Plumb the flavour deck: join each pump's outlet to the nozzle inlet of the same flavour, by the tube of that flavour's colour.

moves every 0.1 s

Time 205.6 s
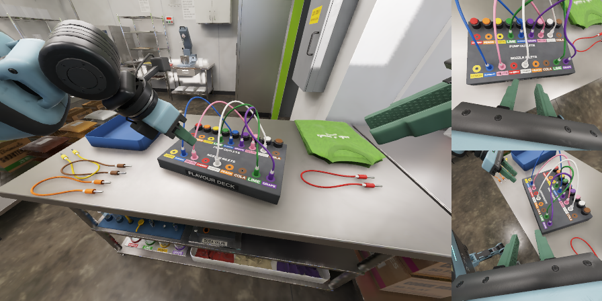C537 R552527296438571534548500588032e642533247 L481554331538582544575500434032e390528280 E500537

L474472466502511496500
L474473466503511496500
L473473466503511497500e470501466
L473473465503511497500
L474473466503511496500
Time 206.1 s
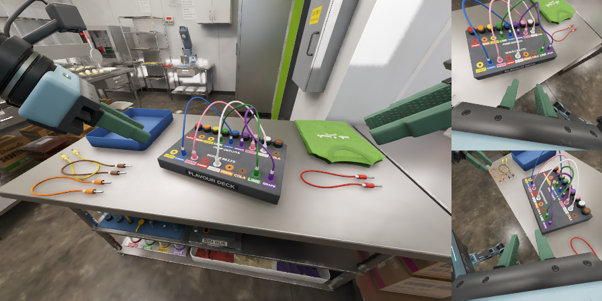C537 R552527296438571534548500588032e642533247 L467539312552576539561500421032e374529262 E500537

L476476469502510496500
R500500500 L479479473502509497500
L482482477502507498500
L486485482501506498500
L491490488500504499500
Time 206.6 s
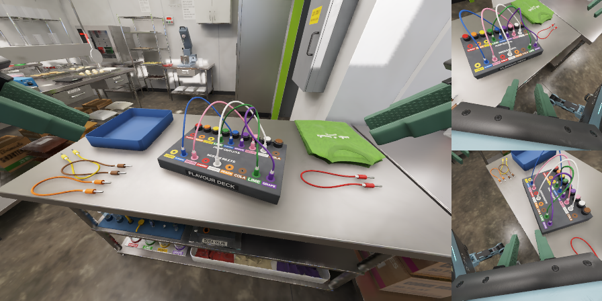C537 R552527296438571534548500588032e642533247 L455528297562571533547500412032e366533249 E500537

L496496495
L499499499
hold
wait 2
B501502501
B502506503
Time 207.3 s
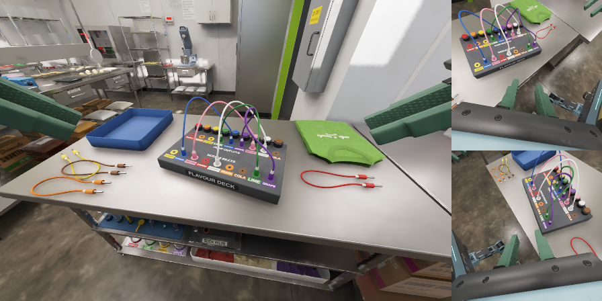C537 R552527296438571534548500588032e642533247 L454527296562571533547500412032e365533249 E500537

B504509505
B505512507
B506516509
B508519510
B509521511
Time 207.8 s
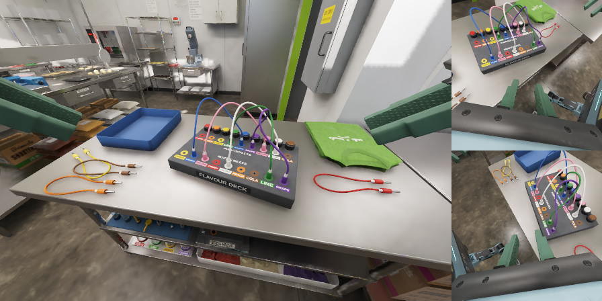C537 R552527296438571534548500588032e642533247 L454527296562571533547500412032e365533249 E500537

B510524513
B510527515
B511529516
B512531517
B514533518
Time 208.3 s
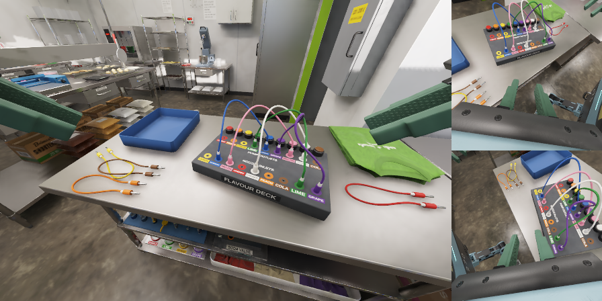C537 R552527296438571534548500588032e640533249 L454527296562571533547500412032e363533248 E500537

B514534519
B514536520
B515538521
B515538521
B515539522
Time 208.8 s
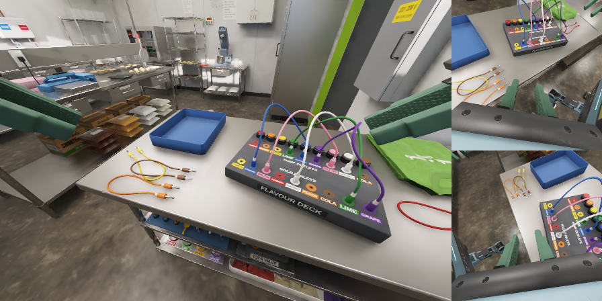C537 R552527296438571534548500588032e642533247 L454527296562571533547500412032e365533249 E500537

B516539522
B516540522
B515539521
B515539521
B515538521
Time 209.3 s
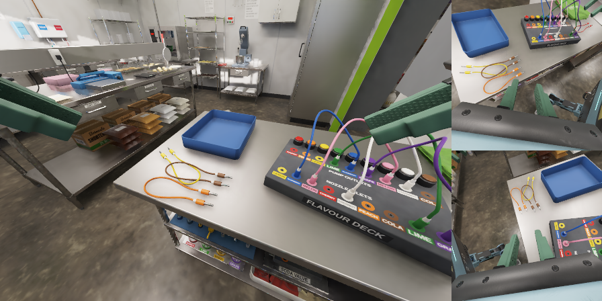C537 R552527296438571534548500588032e640533249 L454527296562571533547500412032e363533248 E500537

B515537521
B514536520
B514534519
B513532517
B512530517
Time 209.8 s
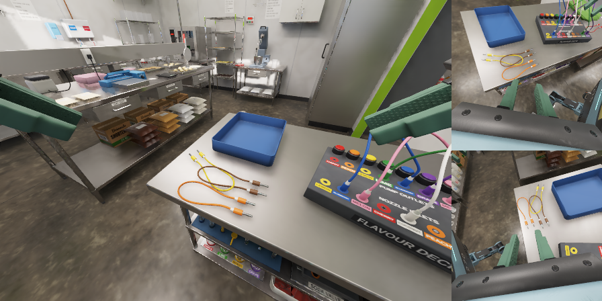C537 R552527296438571534548500588032e642533247 L454527296562571533547500412032e365533248 E500537

B511528516
B510526514
B510523512
B509520511
B507517510
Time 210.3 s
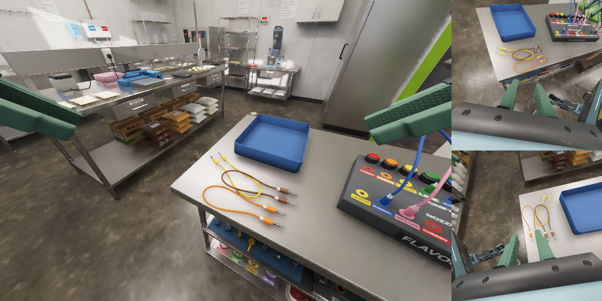C537 R552527296438571534548500588032e642533247 L454527296562571533547500412032e365533248 E500537

B505514508
B504511506
B503508504
B502505503
hold
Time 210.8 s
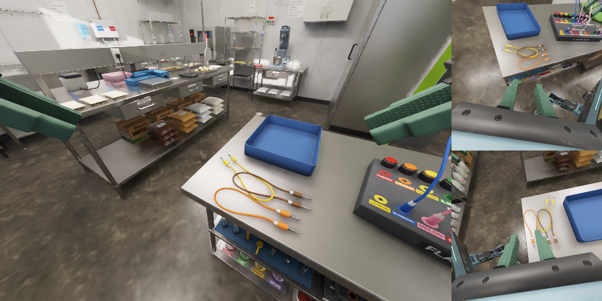C537 R552527296438571534548500588032e642533247 L454527296562571533547500412032e365533248 E500537

hold
hold
hold
hold
R501505505496500492504
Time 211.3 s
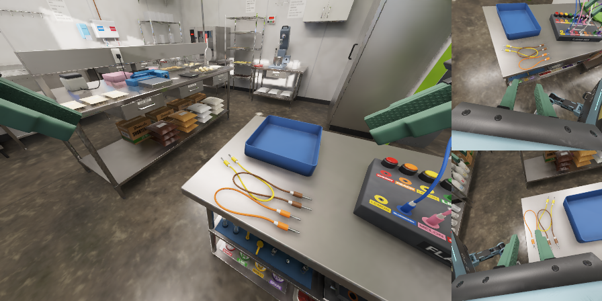C537 R552527296438571534548500588032e642533247 L454527296562571533547500412032e365533248 E500537

R503510511492500484500
R503514516488500478500
R505516518486500474500
R506516519485500472500e465477537
R507517519485500471500e462476533
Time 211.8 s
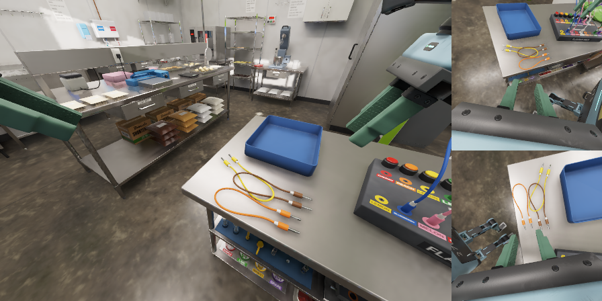C537 R555534304473595515547500588036e628523265 L454527296562571533547500412032e365533248 E500537

R507522519484500470500e460474528
R506528520484499470500e460475523
R506535520486499472500e462480520
R506541519488500475500e463485518
R506544517489500478500e462488517
